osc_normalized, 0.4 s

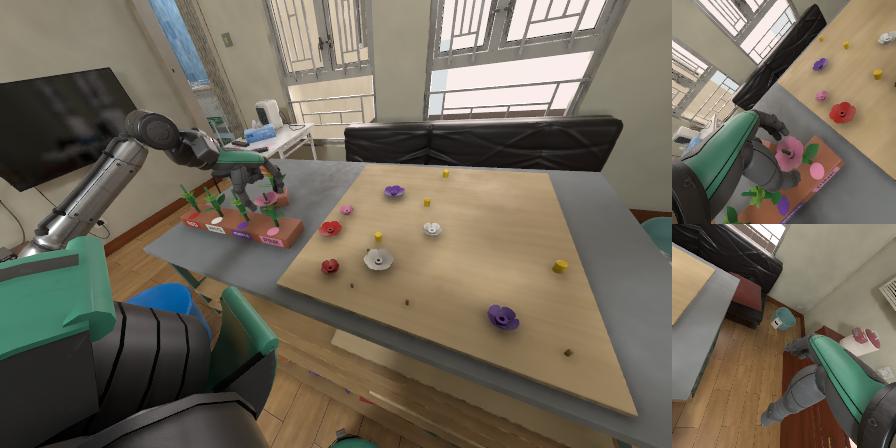R 482 -323 1134, 0 0 -100, 100 0 0, 96, tips 15 -12 123, 21 106 124, 4 106 125, -13 107 122, -28 104 102. L 335 510 973, 7 4 -100, -99 -9 -8, 58, tips 15 -10 124, 24 -83 126, 6 -84 126, -10 -41 64, -21 -39 58. Base. Head 45 30. Camera 165 64 1215, 48 61 -62, 69 -71 -16

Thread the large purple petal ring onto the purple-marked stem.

[0.000, 0.000, 0.000, 0.000, 0.000, 0.000, -1.00, 0.000, 0.000, 0.000, 0.000, 0.000, 0.000, 0.000, 0.000, 0.000, 0.000, 0.000, 0.000, 0.000, 0.000, 0.000, 0.199, -0.101, 0.187, -0.001, -0.002, -0.062, -0.21, 0.000, 0.000, 0.000, 0.000, 0.000, 0.000, 0.000, 0.000, 0.000, 0.000, 0.000, 0.009, 0.000, 0.000, 0.000, 0.000, 0.000, 0.000, 0.000, 0.000]
